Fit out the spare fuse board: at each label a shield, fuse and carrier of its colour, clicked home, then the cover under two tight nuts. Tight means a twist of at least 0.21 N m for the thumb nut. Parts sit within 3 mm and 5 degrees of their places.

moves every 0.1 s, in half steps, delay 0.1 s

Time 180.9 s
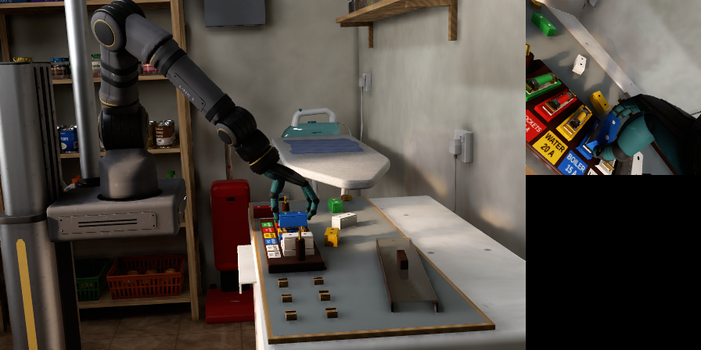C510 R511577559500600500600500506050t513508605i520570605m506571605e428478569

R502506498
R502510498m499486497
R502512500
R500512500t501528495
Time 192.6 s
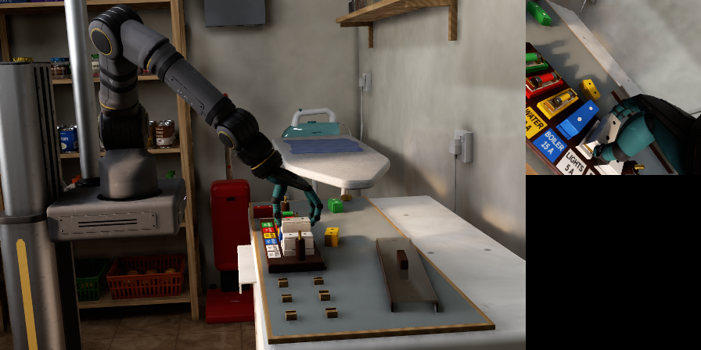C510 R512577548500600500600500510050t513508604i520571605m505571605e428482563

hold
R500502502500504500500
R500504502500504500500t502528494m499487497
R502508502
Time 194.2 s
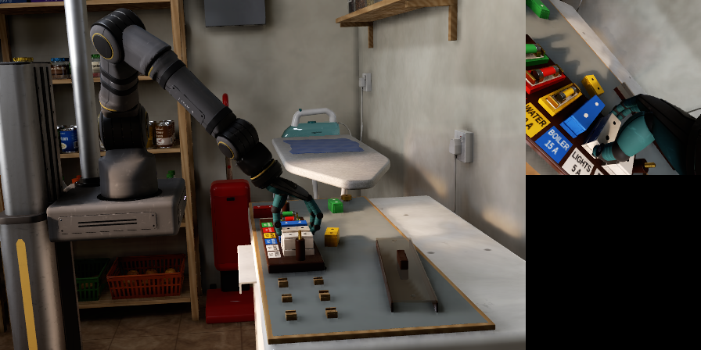C510 R511582548500600499600500507051t513507605i520571605m505571605e429484561

Rt500520498i500490500m500491499
Rt500507500i500497500m500497500
R500500500t500499500i499500500m500501500
R500498500t500499500i499501500m500501500
R500494500t500499500i500502500m500502500
R500478500t500498500i500502500m500502500
R503462507500504500500t500494500i500506500m500506500
R513450536500518500500t500492500i500509500m500509500
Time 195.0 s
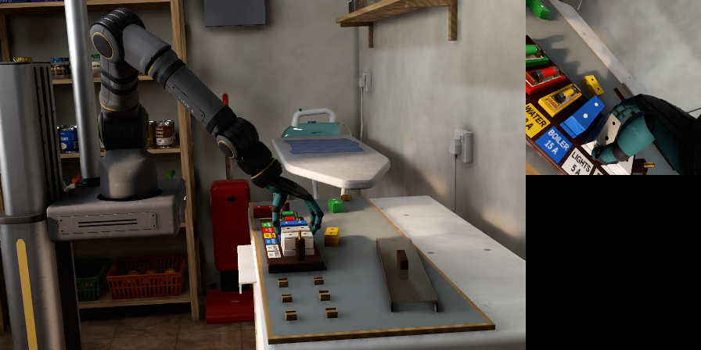C510 R511581549500600500600500508056t513505604i519573605m505573605e429484562

R522452568500532500500t500494500i500506500m500506500
R526466581500536500500i501502500m500502500
R525480575500534500500t499500500
R521492562500530500500t500501500
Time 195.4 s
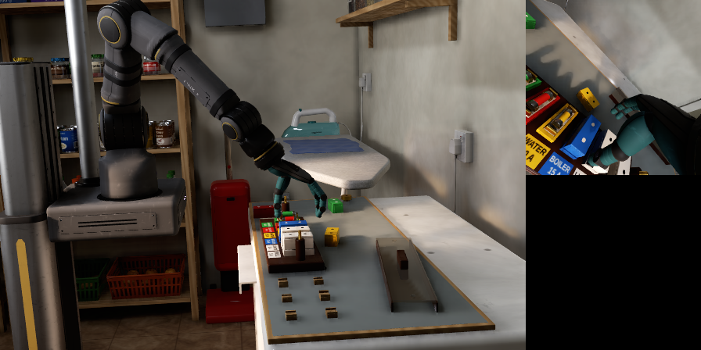C510 R514574556500600499600500495070t513498604i520580605m505580605e431476573

R520498556500526500500
R518498553500526500500t500501500
R518498553500524500500
R518496551500524500500
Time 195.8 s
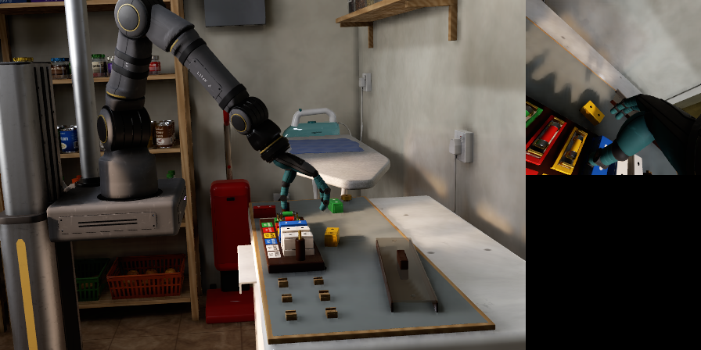C510 R517573566499600500598501479068t513499605i520580605m505580605e437473586

R518498551500522500500
R517498549500522500500
R517498549500522500500e520504582
R517498547498522500500e518508582
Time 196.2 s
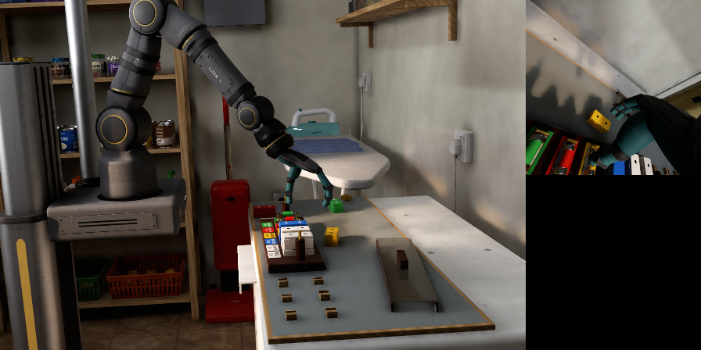C510 R520573574499600500594501466068t513499605i520580605m505580605e441472599

R517498547498522500500
R518498551498524500500
R527500573500536500500
R535498599500546500500e511546639
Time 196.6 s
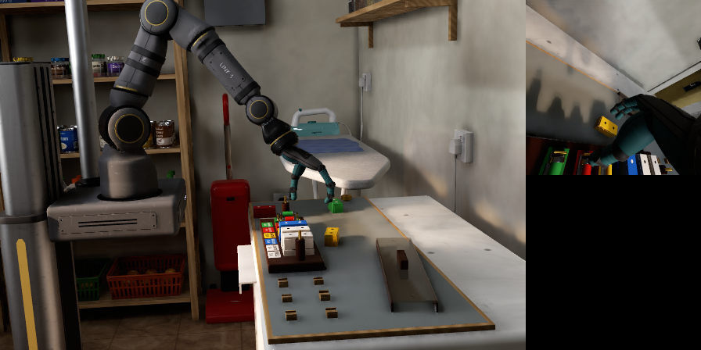C510 R522573582499600500589501455068t513499605i520580605m505580605e444473612

R546496624498558498500e507566655
R550494645498566498500e503584652
R553496658498574498500e509600639
R554500664498576498500
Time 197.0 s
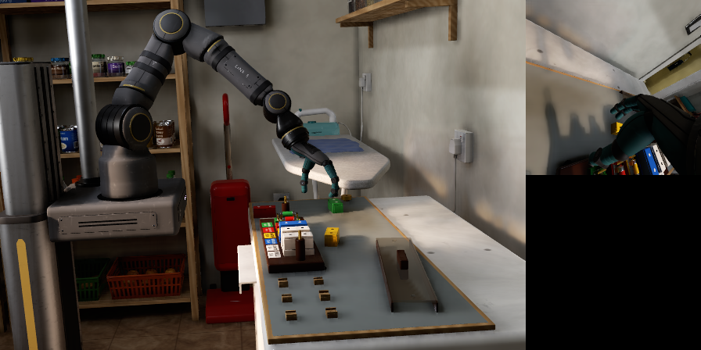C510 R528573599499600500573501431068t513499605i520580605m505580605e446482634

R554508664500576498500
R549520657500572500500
R540534632500564500500
R528546595500552500500
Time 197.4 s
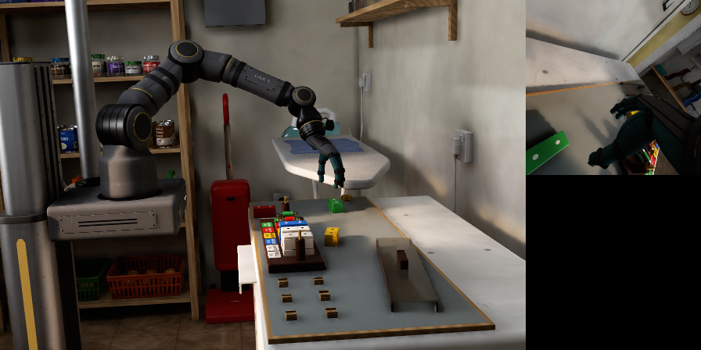C510 R537573625500600500538500408068t513499605i520580605m505580605e450500650

R516544555502536500500
R506530525
hold
hold
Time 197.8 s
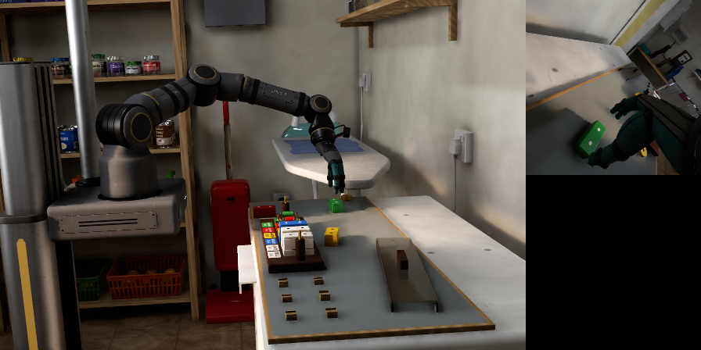C510 R541580638500600500515500401068t513499605i520580605m505580605e459513651

R500500498500500500500
hold
hold
R501516496
R501534496500502500500
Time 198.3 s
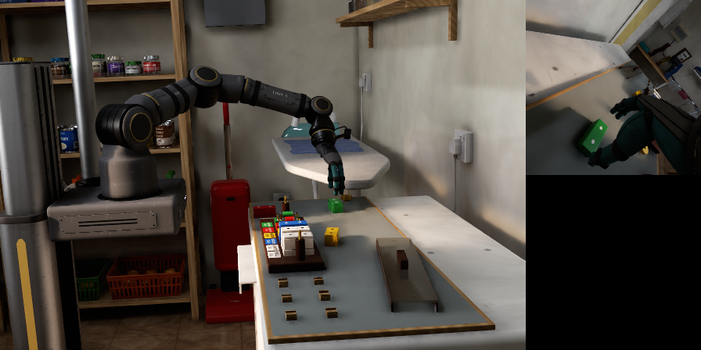C510 R541581638500600500514500401068t513499605i520580605m505580605e459514651

R501552496
R503554496
R501540496
hold
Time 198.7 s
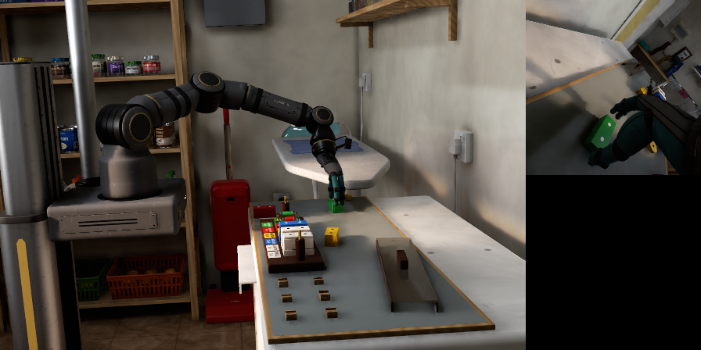C510 R541588638500600500513500401068t513499605i520580605m505580605e460517651

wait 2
R500500500
hold
Rt500505500i500495500m500494500
Rt500511500i500489500m500489500
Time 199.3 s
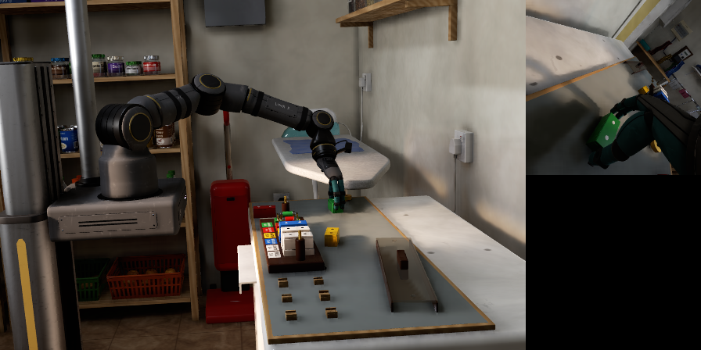C510 R541590638500600500513500401068t513499605i520580605m505579605e461519651

Rt500512500i500488500m500488500
Rt500503500i500499500m500499500
Rt500512499i499496500m500495499
Rt501524497i499491500m500490498
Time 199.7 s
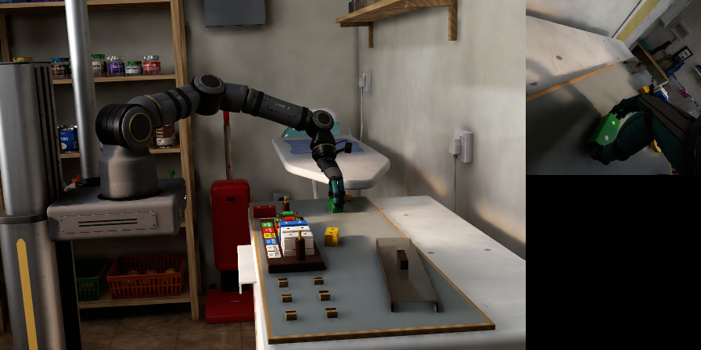C510 R541590638500600500513500401054t513506605i520572605m505572605e461519651

Rt502530495i499486499m500485497
Ri499486499
Rt502530493i499483498m499483496e495512507
Re489528517
Re484546524
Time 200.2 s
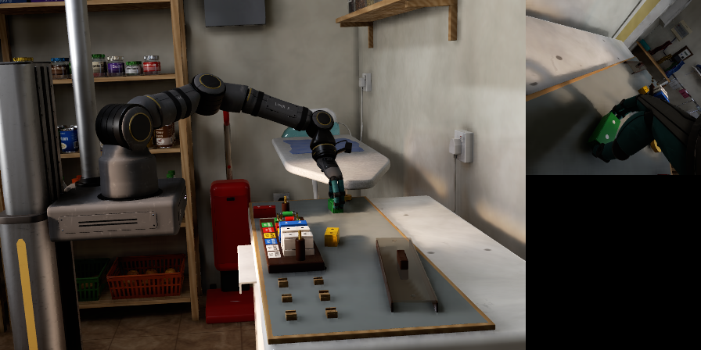C510 R541590638500600500513500401050t513509605i520571606m506571605e461519652

Re482558526
R500498498e484564522
Re487566518
Re491570509
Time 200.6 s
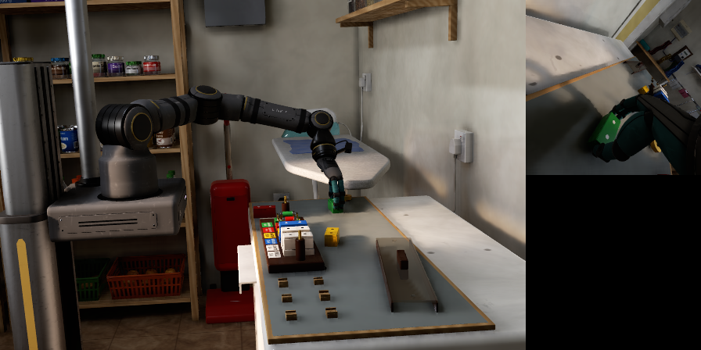C510 R541590638500600500513500401050t513509604i520571606m505571605e458527655

Re493566503
R500496500
R500490498
R500476498500494500500t502529494i499485498m500484497
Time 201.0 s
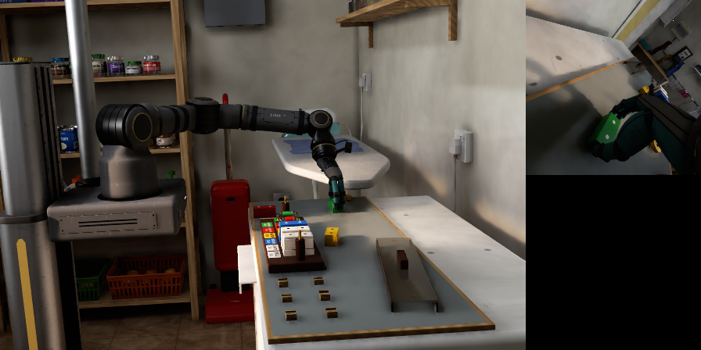C510 R541590638500600500513500401050t513509604i520571606m505571605e457533656

R499456496500486500500
R495424491500466500500
R489398480500448500500t502528494m500485497e442502538
R474380460500430500500t501527495i499486499
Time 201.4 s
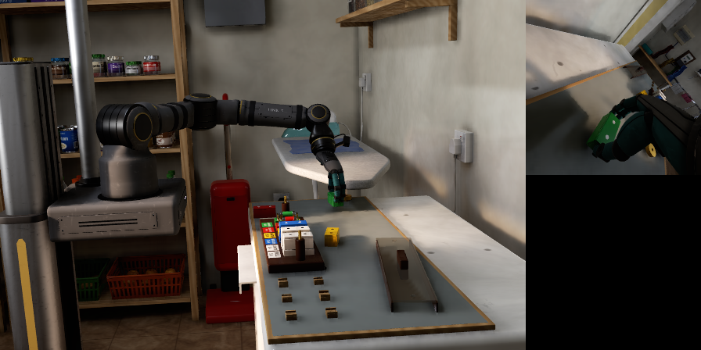C510 R541584637500600500520500402050t513508604i520571605m505571605e455529658

R457380437500420500500t501526495m499486497
R437402411500414498500i499487498
R420436387500414500500t501525496i498487499e412388509
R410470373498414500500e426366483
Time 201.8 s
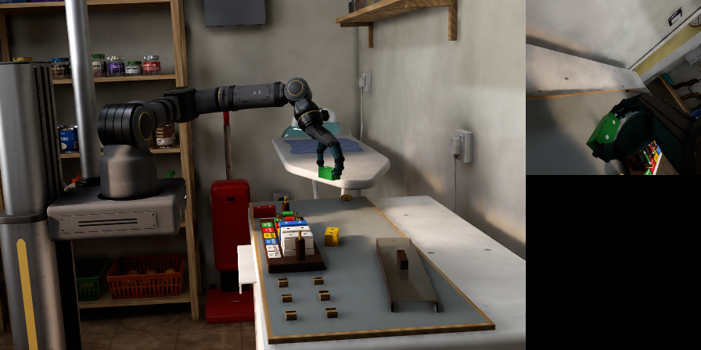C510 R535566630500600501557501418050t513508604i521571605m505571605e441523664

R405492366496414501500e447342449
R405512366496416501500t502526495m500486497e473324411
R409528371496418501500t502530494i499485498m500485497e499328374
R420556387496420501500t502531493e532358359
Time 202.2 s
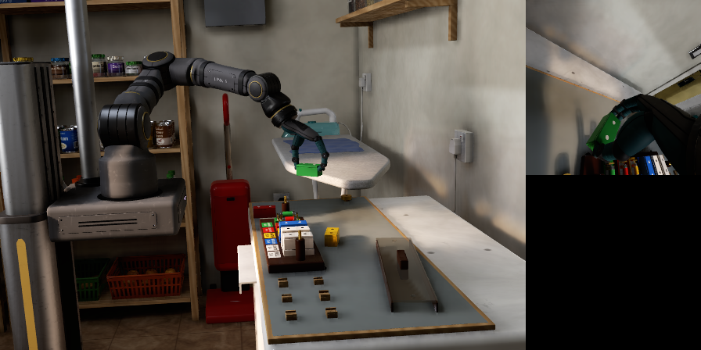C510 R521562610501600501589500454050t513508605i519571605m505571605e431499659

R435574407496426501500e561406370
R459576439496438499500
R479564466498452498500t502531493m500484496
R492540487498470498500
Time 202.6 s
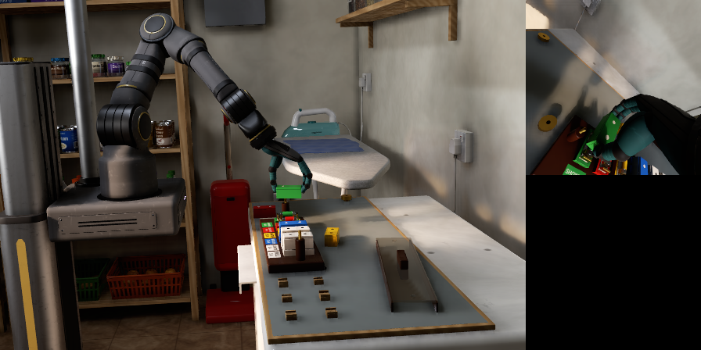C510 R510572594500600500600500493050t513508604i519571605m505571605e438481638

hold
Rt502530494m500485497
R500502498t501529494i500486498
hold
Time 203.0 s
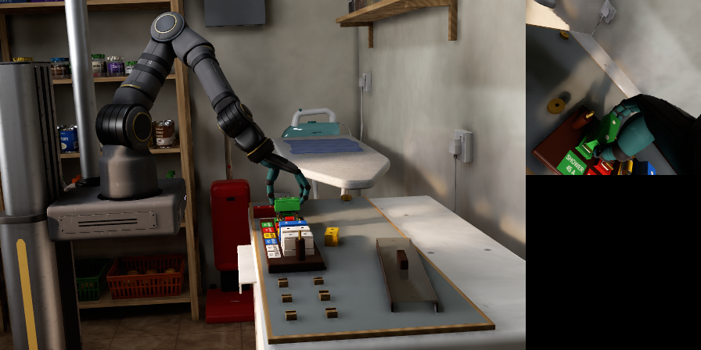C510 R509577592501600500600499506050t513508604i519571605m505571605e444481635

Rt501528495i499487499m500486497
Rt502527495
Rt502525496i499488499m500487498
R500502500500498500500
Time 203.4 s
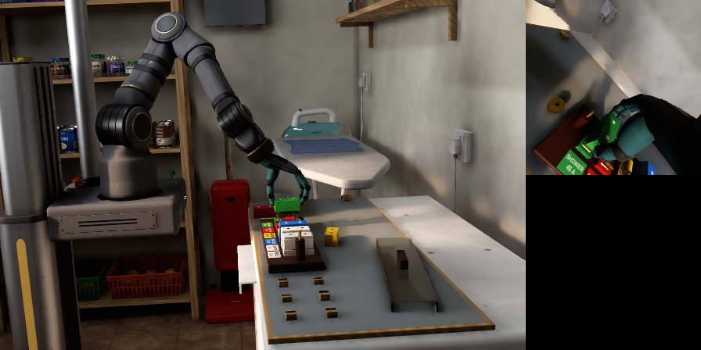C510 R509577592501600500600499506050t512508605i520571605m505571605e445481635

R502504500t502526496
R502508498t502527495i499487499m499486497
R502510498500498500500t502528495
R500512498t502529494i499486499m499485497
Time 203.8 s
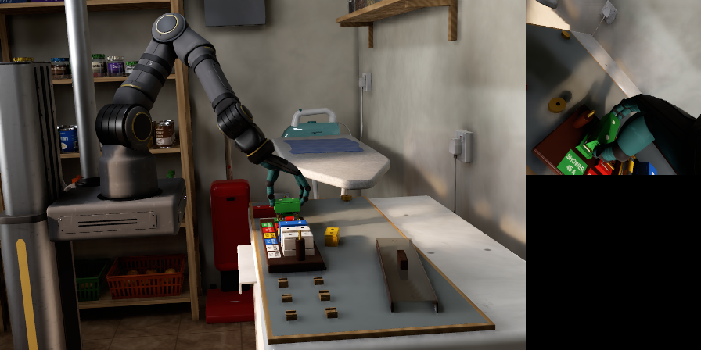C510 R509578592501600500600499507050t513508605i520571605m506571605e445482635

R500512500t502531493i499485498m500484496
R500512500
R500512500
R500512498
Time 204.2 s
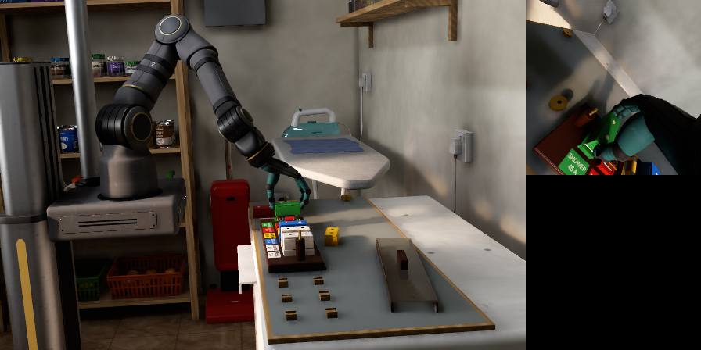C510 R509580592501600500600499508050t513508605i520570605m506571605e447483635

R500512498
R500512498t503530494m499485497
R500512500t502529494i498486498
Rt502528495i499487499m499486497
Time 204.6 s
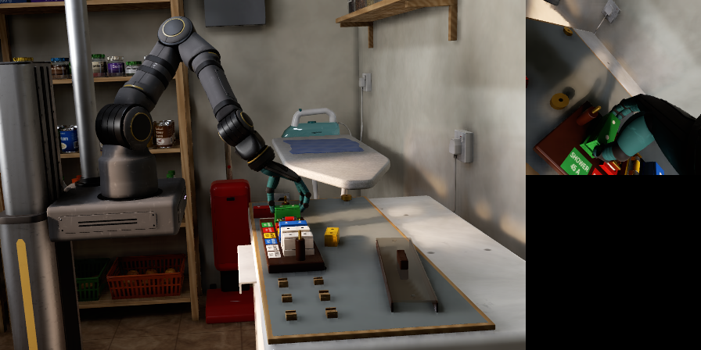C510 R509582592501600500600499508050t513508605i521570605m506571605e448484636

Rt502527495
hold
Ri499487499
hold
R500502498t502521497i499490499m500489498
R500500498t501507500i500497500m500496500
Rt500499500i500501500m500501500
R500498498t500499500i500501500m500501500
R500494498t500499500i500502500m500502500
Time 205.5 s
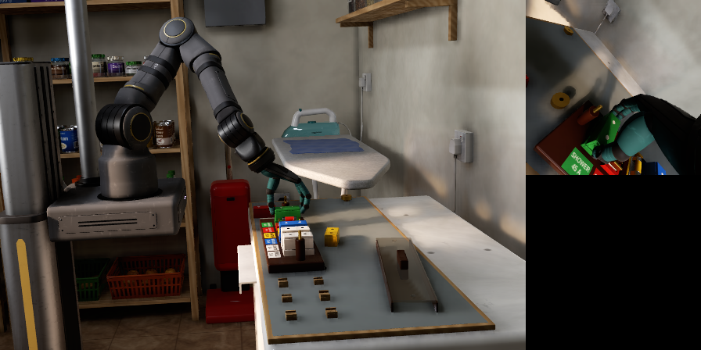C510 R509582592501600500600499508053t513506605i520572605m505572605e449485636

R500482498t500498500i500502500m500502500
R500468498t500494500i500506500m500505500
R500454500t500491500i500508500m500508500
R500450500t500494500i500505500m500506500
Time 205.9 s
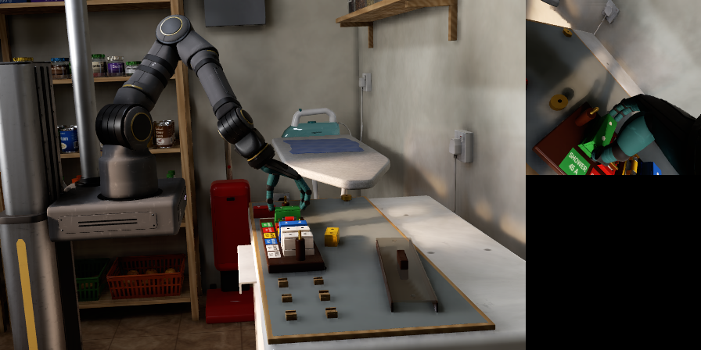C510 R509579592501600500600499508061t513503605i520576605m505576605e447483635

R502462500m500503500
R502478498t500501500
hold
hold
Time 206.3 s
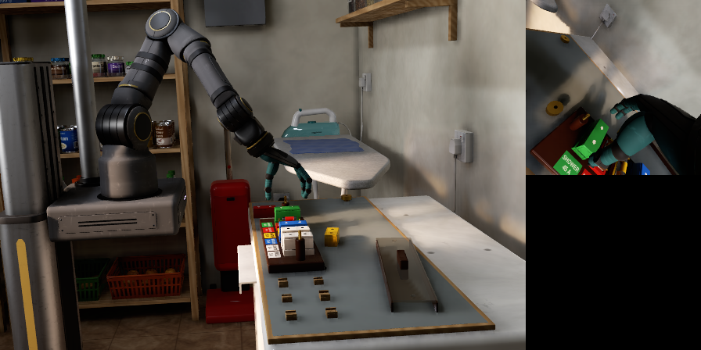C510 R509573592501600500600499508069t513498605i520580605m505580605e442479634

hold
B500499500
B497493500
B491481500
R499500496 B485468500
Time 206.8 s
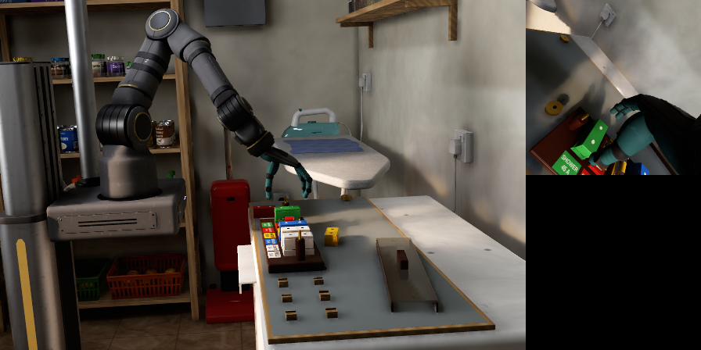C510 R509573592501600499600499508068t513499605i520580605m505580605e441479633

B480456500
B476448500
B474443500
B474442500
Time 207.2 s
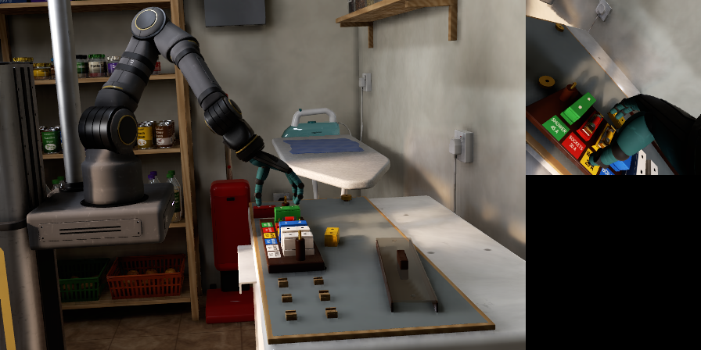C510 R502573574501600500600499508068t513499605i520580605m505580605e435479616

B476446500
B479453499
B483464499
B489476500
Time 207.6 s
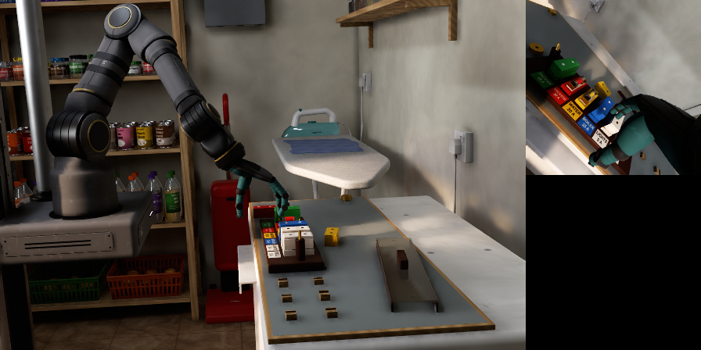C510 R493573551501600500600499508068t513499605i520580605m505580605e426479594

hold
hold
hold
hold
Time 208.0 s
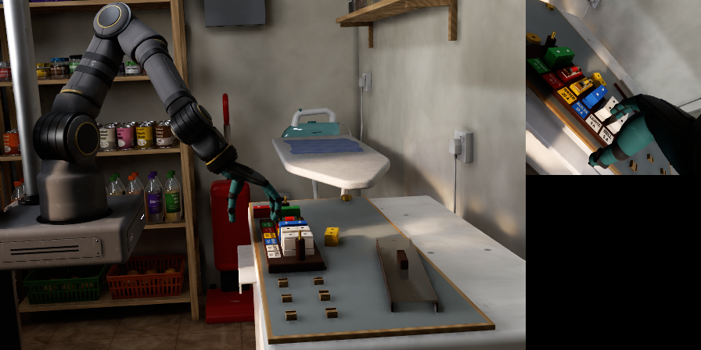C510 R491573545501600500600499508068t513499605i520580605m505580605e424479587

hold
R502500516
R504500539
R504500578500502500500
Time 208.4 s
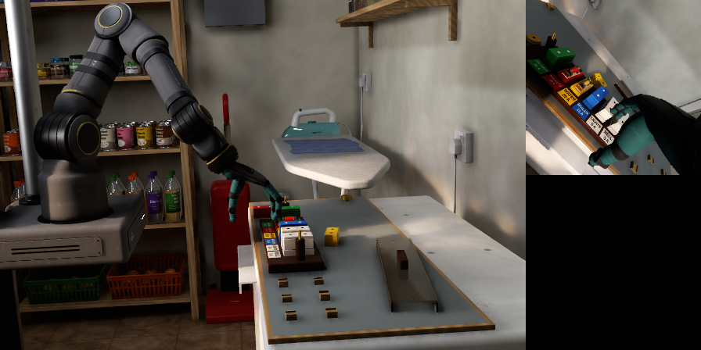C510 R491573546501600500600499508068t513499605i520580605m505580605e424479588

R508498608
R509498637500504500500
R509498653
R510500661502504500500e432512536
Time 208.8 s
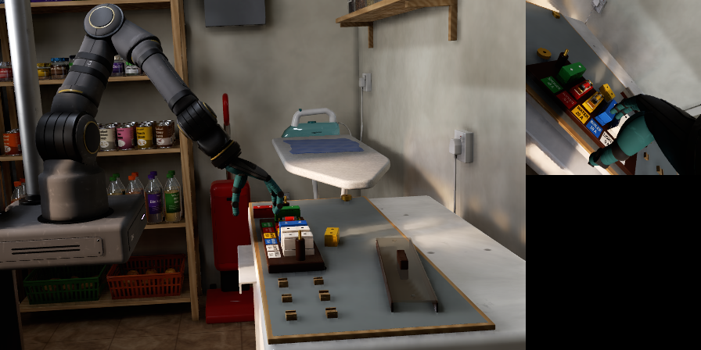C510 R492573561501600499600499507068t513499605i520580605m505580605e415479592

R509500663502504500500e441520540
R511500666e445538554
R511498668502504500500e444560572
R511500668e445582583
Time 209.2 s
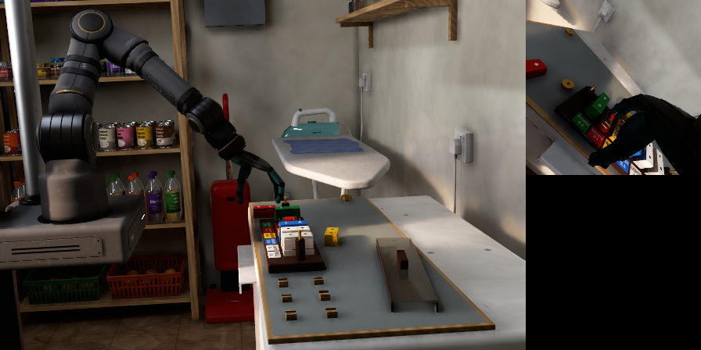C510 R494573587500600500600500505068t513499605i520580605m505580605e405482599

R509502665502504500500
R508512657502504500500
R508522645502506500500
R505534610
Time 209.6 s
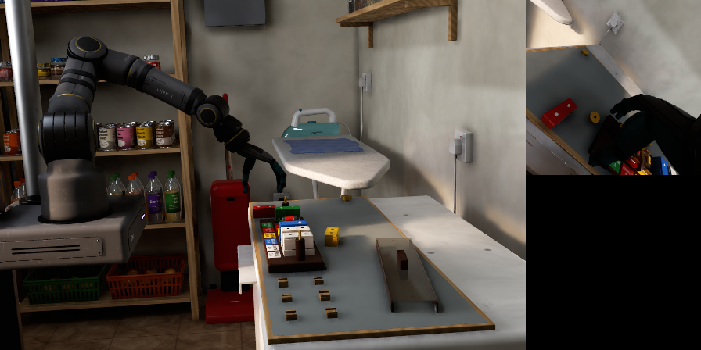C510 R495574614500600500600500503068t513499605i520580605m505580605e397496612

R505542576
R502534539
hold
hold
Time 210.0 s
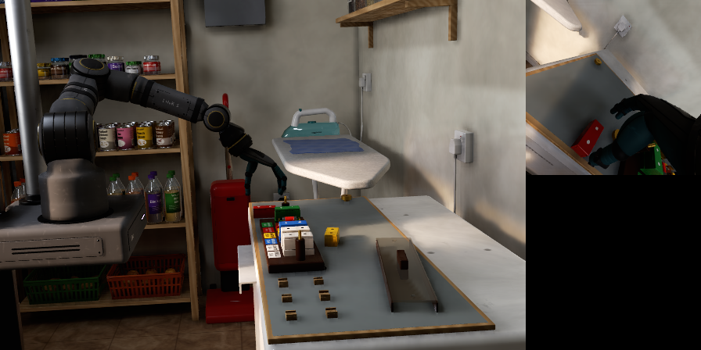C510 R496580629500600500600500501068t513499605i520580605m505580605e396506618

hold
hold
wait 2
R503498496e497508504
Re497508504
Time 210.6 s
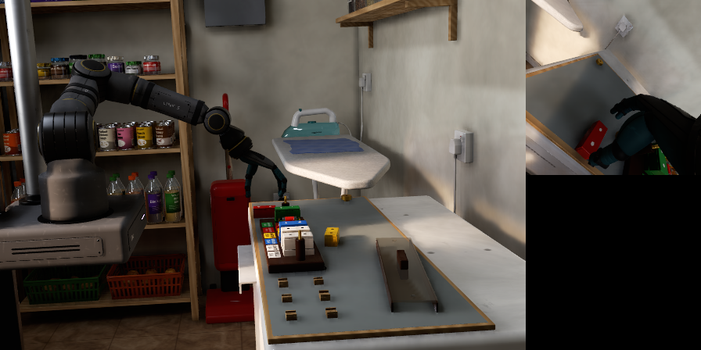C510 R496580630500600500600500501068t513499605i520580605m505580605e396507618

hold
hold
hold
R500508498
R498520498500502500500
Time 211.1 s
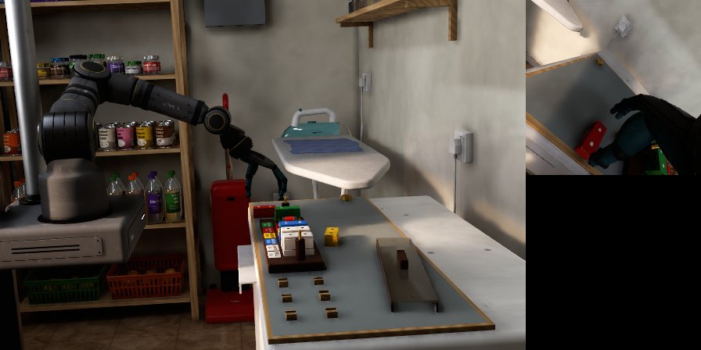C510 R496580629500600500600500501068t513499605i520580605m505580605e396508618

R498536498
R498546498
R500546498
R500538498
